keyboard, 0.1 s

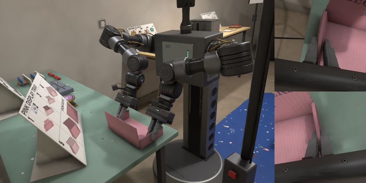R -135 508 848, -45 80 -41, -66 1 75, 6. L 11 503 685, -46 80 -39, -66 -1 75, 14. Base. Camera 533, -4 40 91, 100 9 0

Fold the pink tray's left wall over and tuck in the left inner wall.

R> x3 L> x4
